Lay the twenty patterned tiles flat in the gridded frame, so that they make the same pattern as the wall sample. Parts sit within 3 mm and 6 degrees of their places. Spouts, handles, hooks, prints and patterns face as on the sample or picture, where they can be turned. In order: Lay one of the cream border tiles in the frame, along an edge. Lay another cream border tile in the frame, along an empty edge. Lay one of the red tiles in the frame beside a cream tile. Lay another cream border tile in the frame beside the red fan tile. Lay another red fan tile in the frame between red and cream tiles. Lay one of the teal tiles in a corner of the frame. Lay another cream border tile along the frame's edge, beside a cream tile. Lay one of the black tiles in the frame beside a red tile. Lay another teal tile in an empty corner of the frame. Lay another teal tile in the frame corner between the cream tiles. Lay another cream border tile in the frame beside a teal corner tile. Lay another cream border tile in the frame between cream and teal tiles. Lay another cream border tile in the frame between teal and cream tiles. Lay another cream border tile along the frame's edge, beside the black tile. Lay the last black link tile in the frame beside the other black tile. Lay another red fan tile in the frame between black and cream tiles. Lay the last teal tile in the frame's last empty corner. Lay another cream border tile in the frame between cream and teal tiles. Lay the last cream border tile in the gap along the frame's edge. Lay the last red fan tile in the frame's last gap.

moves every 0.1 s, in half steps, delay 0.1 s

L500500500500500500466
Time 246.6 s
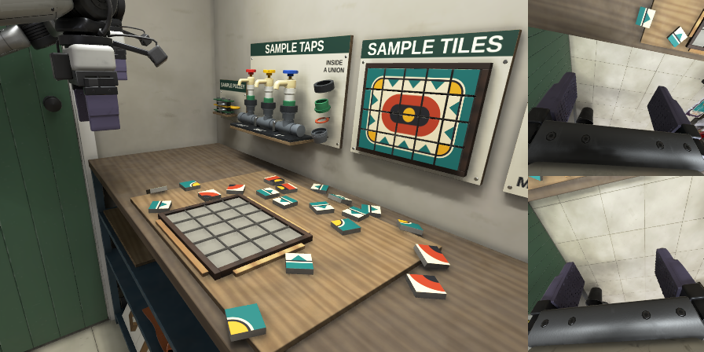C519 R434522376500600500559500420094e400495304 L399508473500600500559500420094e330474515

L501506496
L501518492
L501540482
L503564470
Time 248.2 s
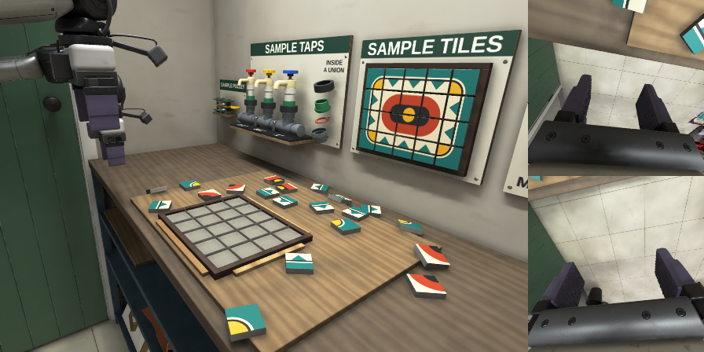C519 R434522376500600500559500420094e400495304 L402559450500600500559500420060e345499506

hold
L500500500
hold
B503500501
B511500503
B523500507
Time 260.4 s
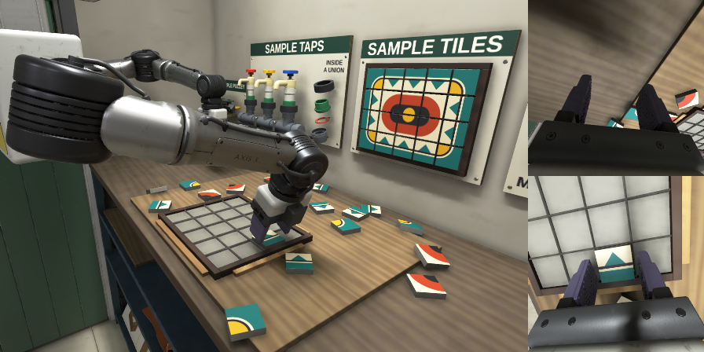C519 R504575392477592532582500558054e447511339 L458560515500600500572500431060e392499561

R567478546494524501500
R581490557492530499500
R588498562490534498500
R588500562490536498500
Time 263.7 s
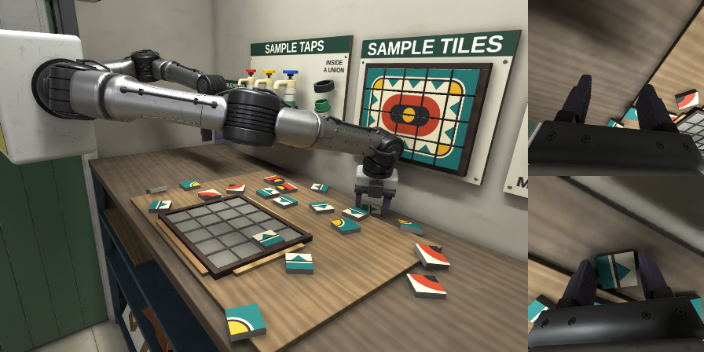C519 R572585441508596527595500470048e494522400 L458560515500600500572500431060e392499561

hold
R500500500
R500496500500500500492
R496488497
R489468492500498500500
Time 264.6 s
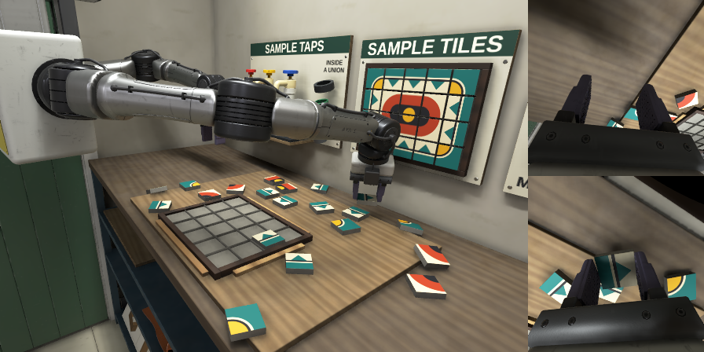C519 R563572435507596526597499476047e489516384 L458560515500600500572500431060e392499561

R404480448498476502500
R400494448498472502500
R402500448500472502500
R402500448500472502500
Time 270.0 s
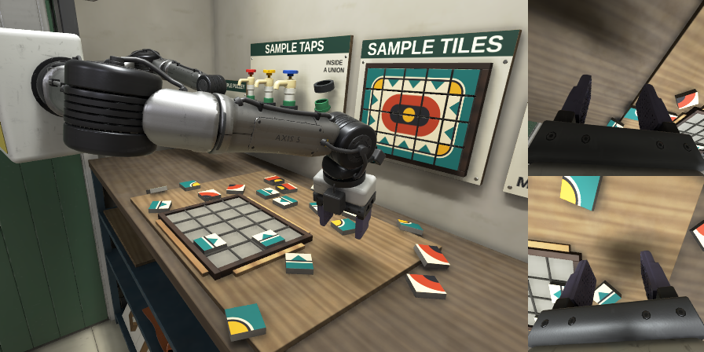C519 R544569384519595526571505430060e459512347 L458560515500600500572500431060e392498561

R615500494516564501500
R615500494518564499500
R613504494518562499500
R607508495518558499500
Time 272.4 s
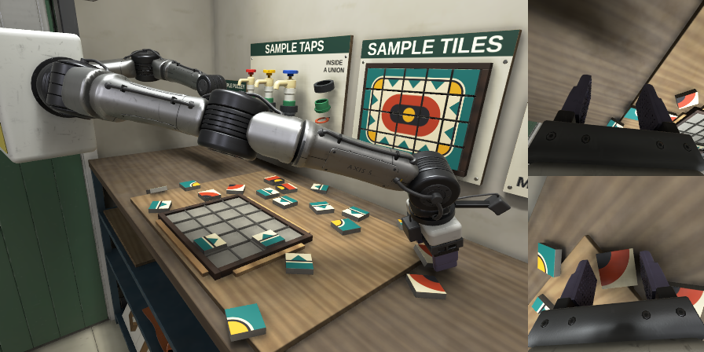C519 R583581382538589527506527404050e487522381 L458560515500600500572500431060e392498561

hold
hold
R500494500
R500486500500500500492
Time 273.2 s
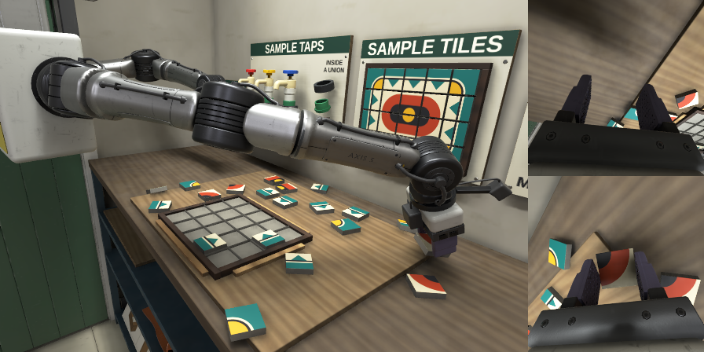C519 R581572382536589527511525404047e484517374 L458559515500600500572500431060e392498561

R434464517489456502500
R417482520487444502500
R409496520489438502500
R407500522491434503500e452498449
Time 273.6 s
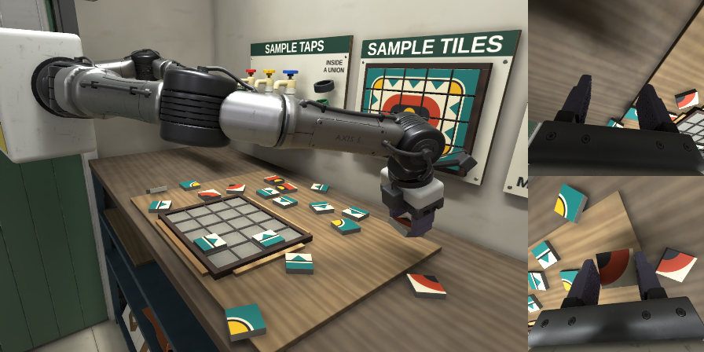C519 R565567386524592530546517413047e474513360 L458560515500600500572500431060e392498561

R409500522494434501500e454506451 Le500504502
R409500522496434499500
R406500524498432500500
R405504522500432500500
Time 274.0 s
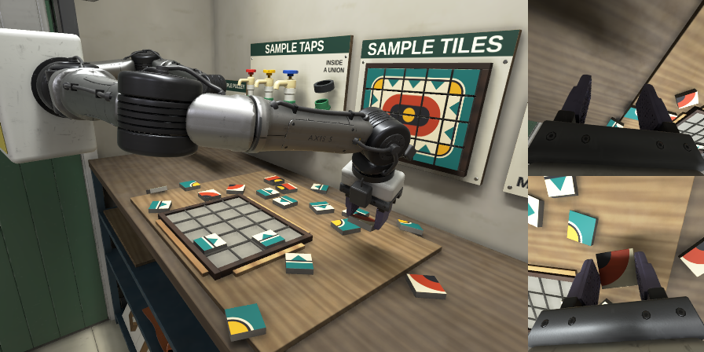C519 R546567391509593535581513443047e464514350 L458560515500600500572500431060e392499561

R407502520504434499500
R409500520506434499500
R407500522509434497500
R407500522511434496500
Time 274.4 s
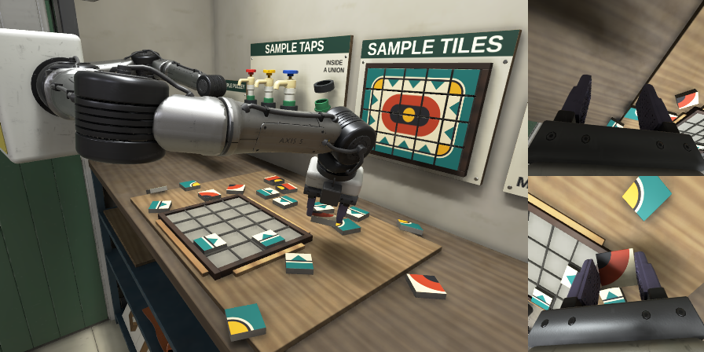C519 R526567395494592538598512487047e456514344 L458560515500600500572500431060e392499561

R407500522513436496500
R409500522515436497500e465508480
R411504523519438495500e467514482
R413512521521440496500e465512482
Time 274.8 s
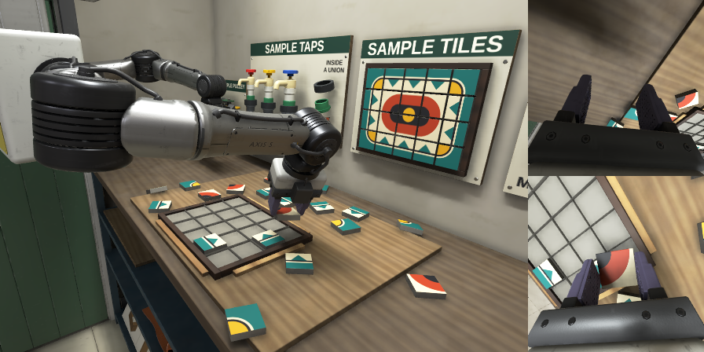C519 R507567400479589541594507533047e447515339 L458560515500600500572500431060e392499561

R428520516519452497500e474510487
R447526511515464497500
R472526507509480497500
R489522504
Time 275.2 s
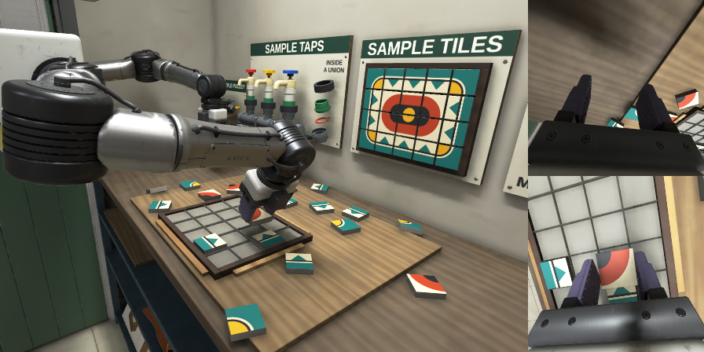C519 R495572402470585543582500558047e443517337 L458560515500600500572500431060e392499561

R498514502500498500500
hold
hold
hold
R500508498
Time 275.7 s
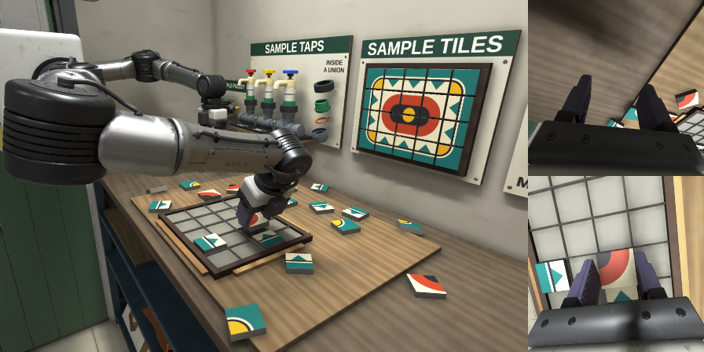C519 R495574403469585543581500559047e444517337 L458560515500600500572500431060e392499561

R501516496500498502500
R500518498
R500514500500500500500
R500510500
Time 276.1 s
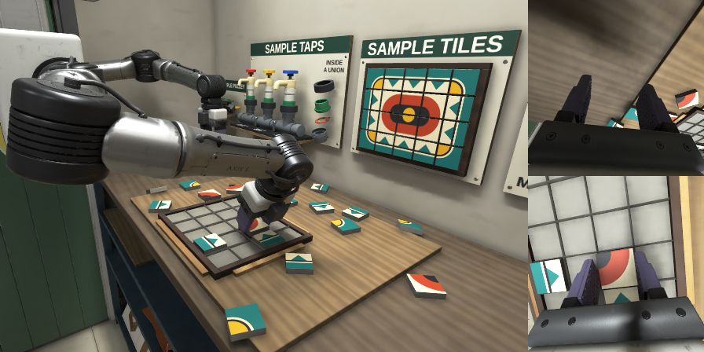C519 R495577402468585543581500559047e445517338 L458560515500600500572500431060e392499561

R500506498500500500510
R500504498500500500507
hold
R500502500
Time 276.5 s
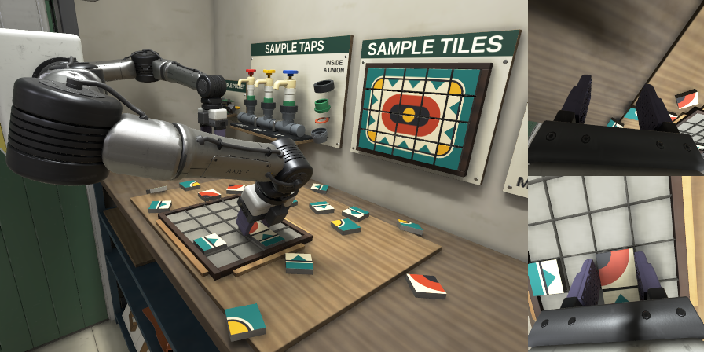C519 R495578402469585543581500559048e445517338 L458560515500600500572500431060e392499561

hold
hold
hold
R500496500
R502492500
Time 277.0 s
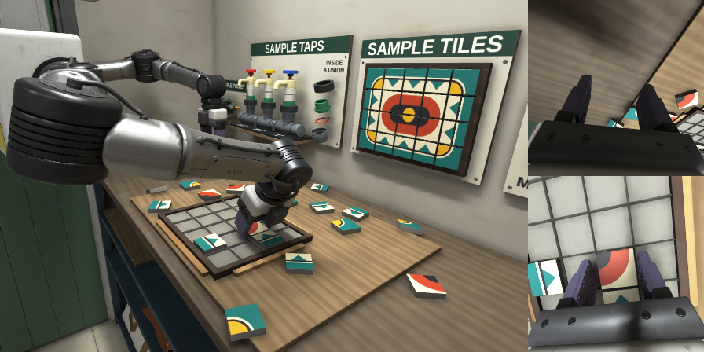C519 R495578402469585543581500559054e445517338 L458560515500600500572500431060e392499561

R504484501498502500500
R509474504496506501506
R527468511489516504500
R545468520482526507500
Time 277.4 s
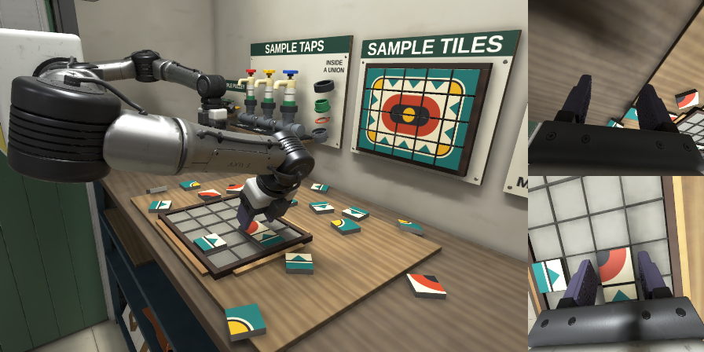C519 R497573403470586541584503554055e446516338 L458560515500600500572500431060e392499561

R570476531474540508500
R587488536466552508500e571494545
R597498539464560508500
R598500542465562504500
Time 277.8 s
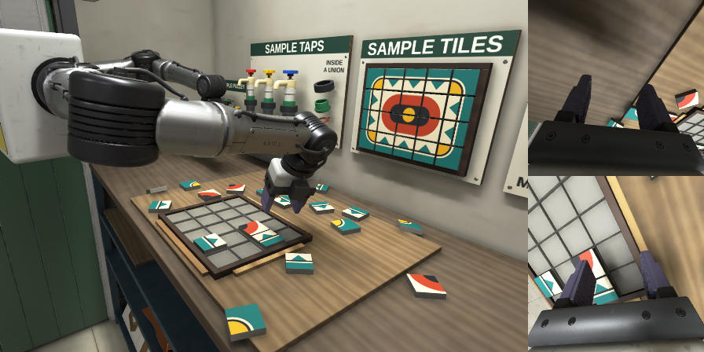C519 R515570410477592531596517520060e461514348 L458560515500600500572500431060e392499561

R597504539467564502500
R597506539469564501500
R597508539470564497500
R597508539470566495500
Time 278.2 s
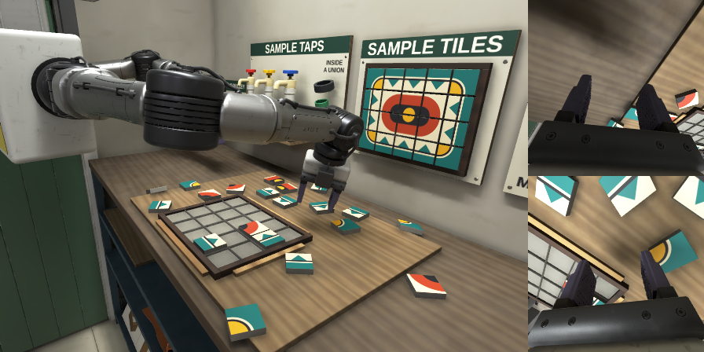C519 R535571419487598517594517470060e476513363 L458560515500600500572500431060e392499561

R595510537473566493500
R591514536477562490500
R576520530482550489500
R555526522487538492500
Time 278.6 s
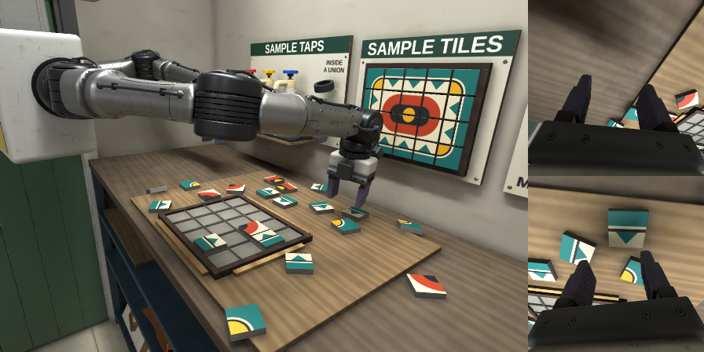C519 R554574426497600503573504431060e487515380 L458559515500600500572500431060e392499561

R530526512493522495500e518504538
R514524502496510497500e509502520
Re501498504
R500506498
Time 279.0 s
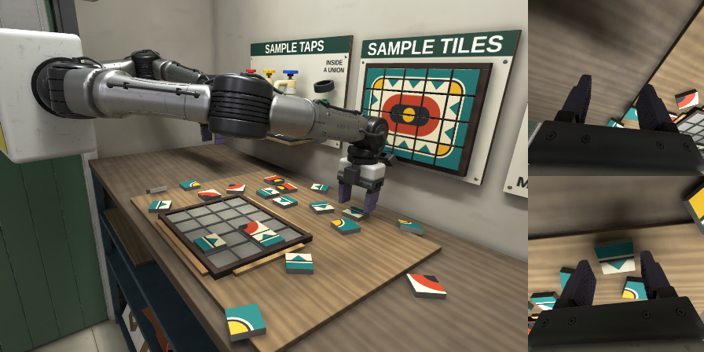C519 R558579428499600500565500424060e490515386 L458560515500600500572500431060e392499561

hold
hold
R500508500
R500514500
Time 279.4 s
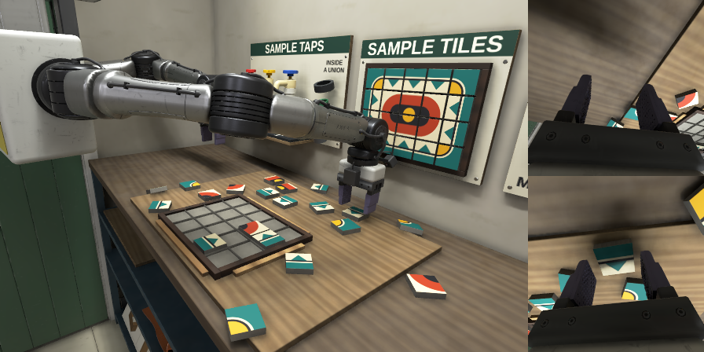C519 R558579428500600500565500424060e490515386 L458559515500600500572500431060e392499561

R500516500
R500512500
R500510500
R500508500500500498479
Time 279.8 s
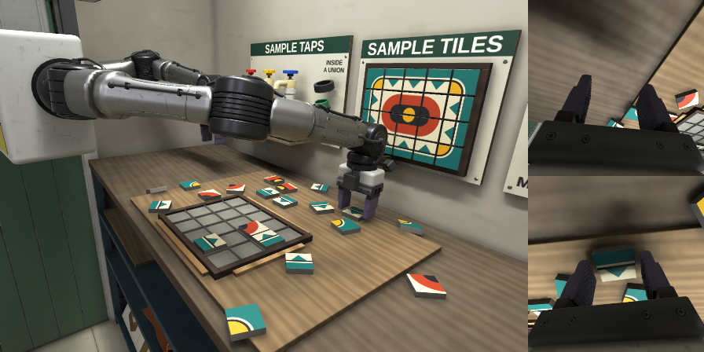C519 R558582428500600500565500424060e490516387 L458560515500600500572500431060e392499561

hold
R500502500
hold
hold
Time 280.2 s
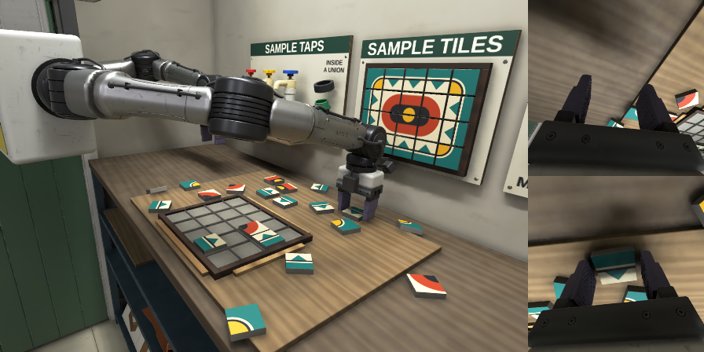C519 R558583428500600500565500424053e490517386 L458560515500600500572500431060e392499561

hold
hold
R500496500
R498490500500500500491
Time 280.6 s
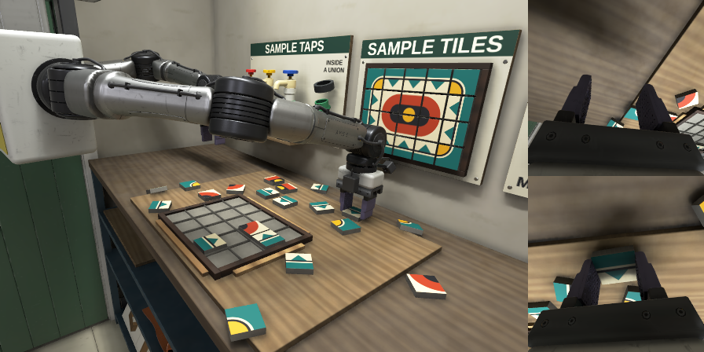C519 R558582428500600500565500424047e490516386 L458560515500600500572500431060e392499561

R496476497
R492462497
R475456492
R454458484500502502500
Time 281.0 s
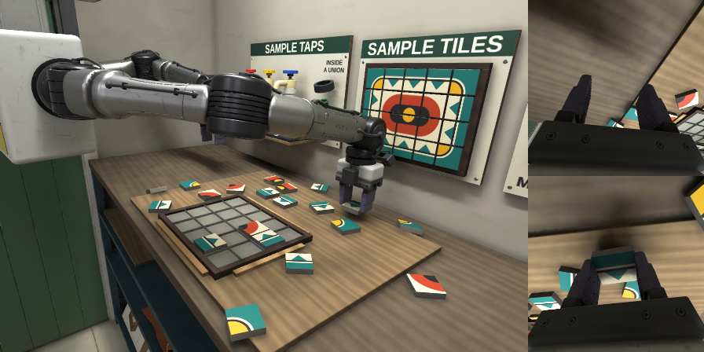C519 R556575427501600500565500424047e488515382 L458559515500600500572500431060e392499561

R430474473500504502500
R414488469
R405496465500504500500
R403500464500504502500
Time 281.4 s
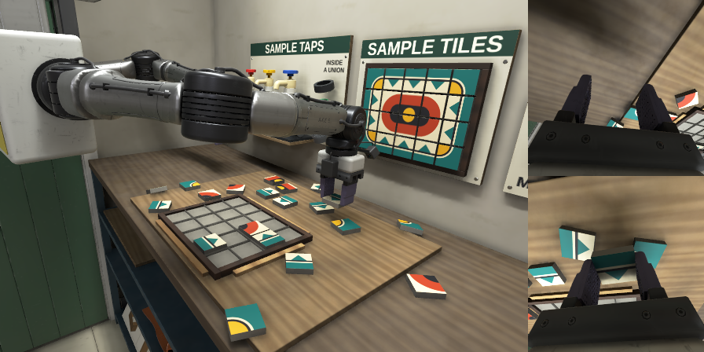C519 R539572421501600500563499422047e479514366 L458560515500600500572500431060e392499561

R402502466500504502500
R402502466500504502500
R404504467
R410508468500504502500e436504446
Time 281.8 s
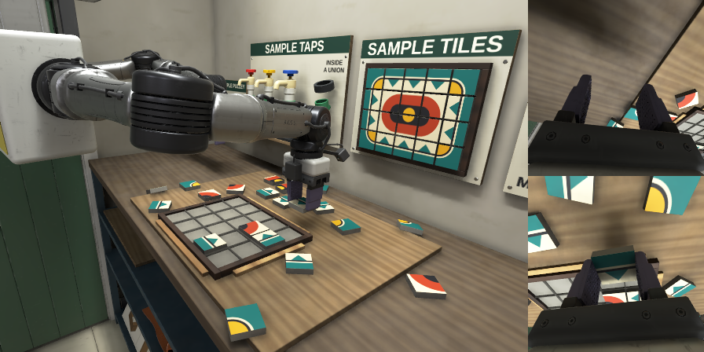C519 R518572414500600500561499421047e466513352 L458560515500600500572500431060e392499561

R426514473e447506458
R445516480502504500500e461504471
R469516490502502500500e478498484
R487514496e491502494
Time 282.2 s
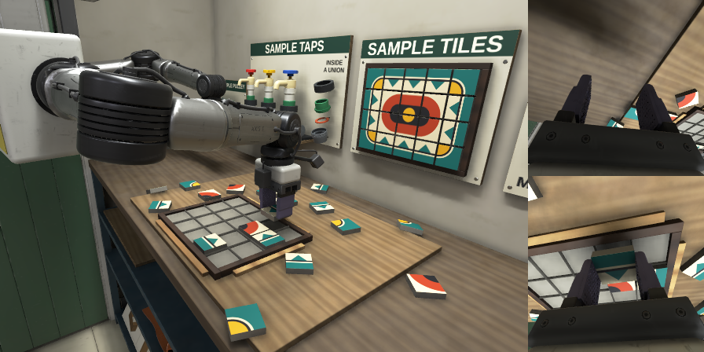C519 R506575409500600500559500419047e457514345 L458560515500600500572500431060e392499561

R496508497
R500502500
hold
hold
R502508500
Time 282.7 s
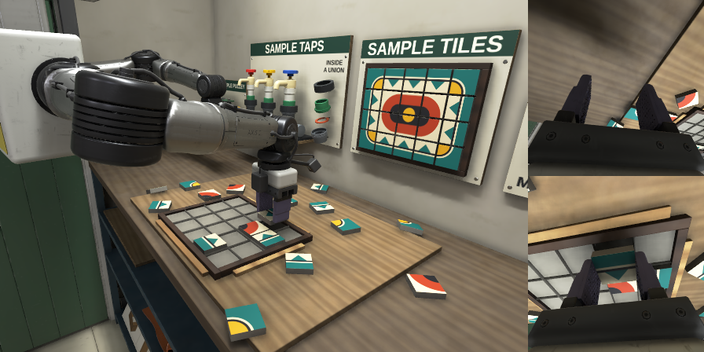C519 R506576409500600500559500419047e457514345 L458560515500600500572500431060e392499561

R502516500498500500500
R500518500
R500514500
R502510500
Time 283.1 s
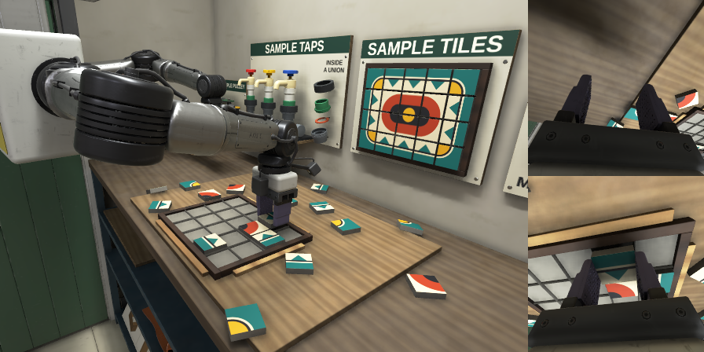C519 R506579409500600499559499419047e458514346 L458560515500600500572500431060e392499561

R502506500500500500510
R502504500500500500507
R500504500
hold
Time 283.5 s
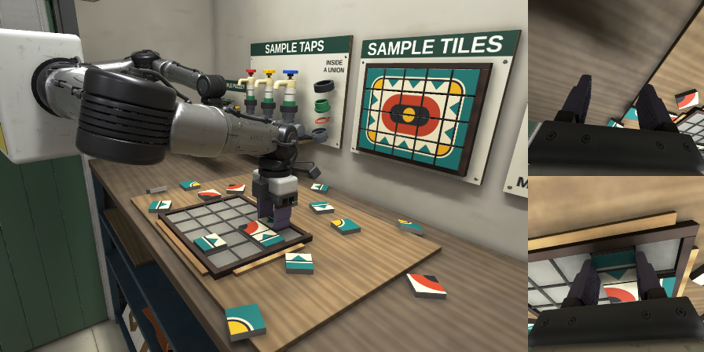C519 R506580409500600499559499419047e459514346 L458560515500600500572500431060e392499561

hold
hold
hold
R500496500
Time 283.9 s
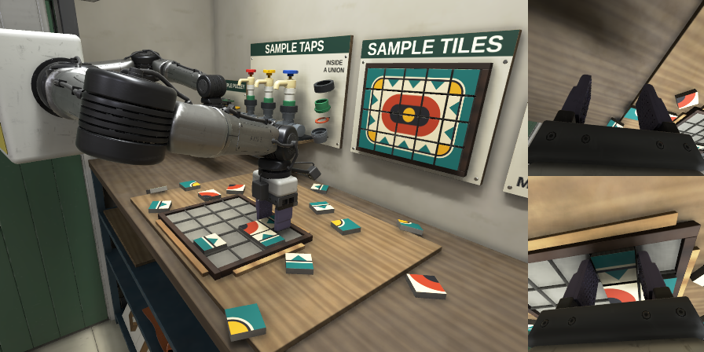C519 R506581409500600499559499419054e459514346 L458560515500600500572500431060e392499561

R500492500
R502482498
R507472495500502500506
R523468484500508500500
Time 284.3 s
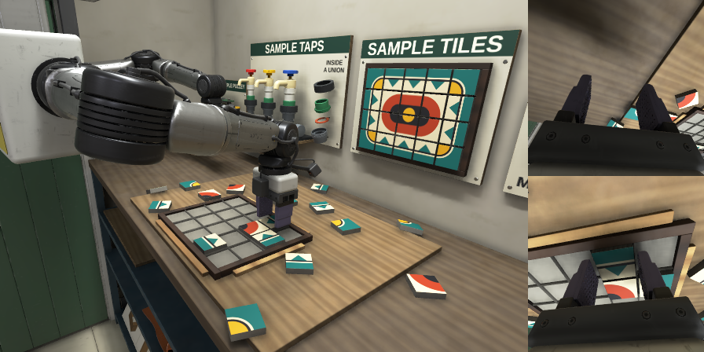C519 R507577409500600500559500419054e458514346 L458560515500600500572500431060e392499561

R542470471500514498500
R563480456501520496500
R577490445499524494500
R584496440499528494500e510508510
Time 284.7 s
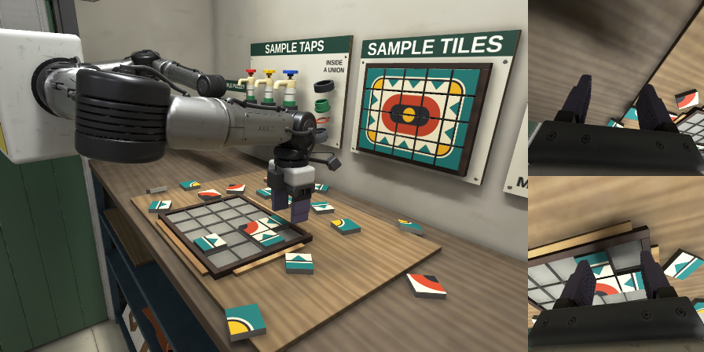C519 R519573400503600500547498412060e458513346 L458560515500600500572500431060e392499561

R586498440501528494500
R586500440501528494500
R588500438499528494500
R588500438499528494500
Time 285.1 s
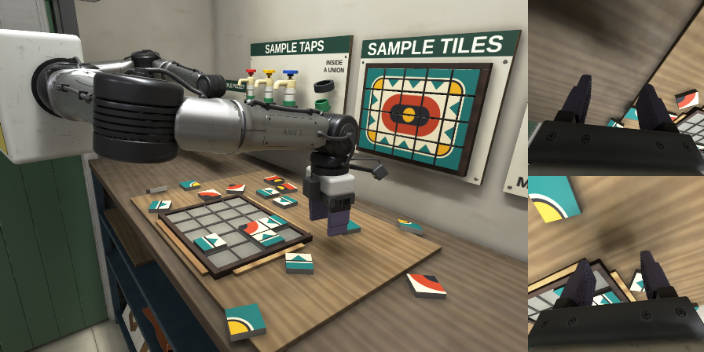C519 R537572387506600499528498404060e463514349 L458560515500600500572500431060e392499561

R588500438501528494500
R586500438501528492500
R586500440501526492500
R586506440501526494500
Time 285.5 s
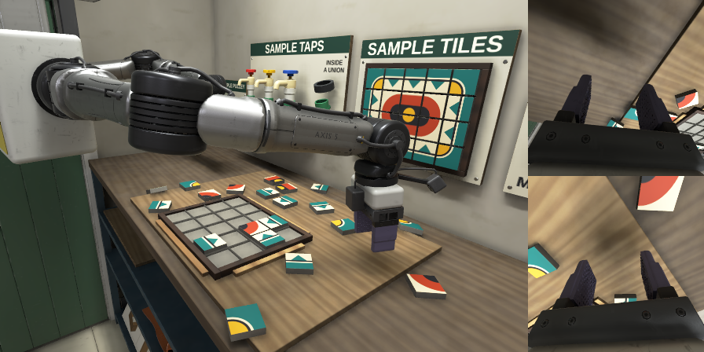C519 R555572374510600499508498400060e471514357 L458560515500600500572500431060e392499561

R583512444501526494500
R569518455501522494500
R551522466501516494500
R528524481
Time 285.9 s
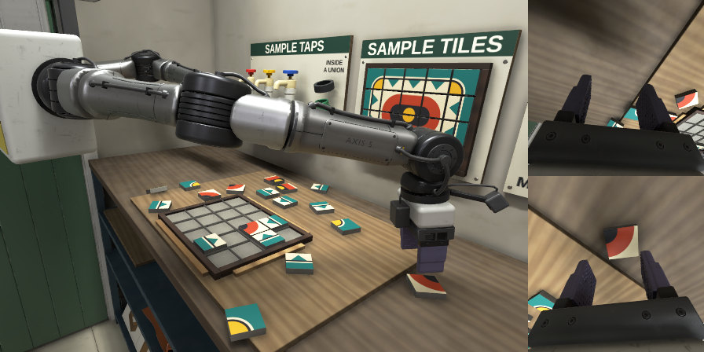C519 R569575364513599499492500400060e483516372 L458559515500600500572500431060e392499561

R512520490498504498500
R505512497
hold
hold
